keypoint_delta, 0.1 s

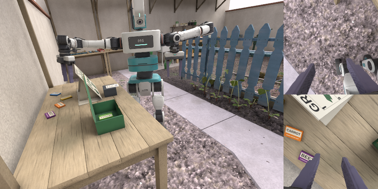R -529 269 945, -13 99 -6, 86 8 -50, 52. L 219 318 1048, 0 100 0, -100 0 4, 76. Base. Camera 510, -3 40 91, 100 8 0

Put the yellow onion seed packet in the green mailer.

R451508503507501502494499498 L500500500 B500500500
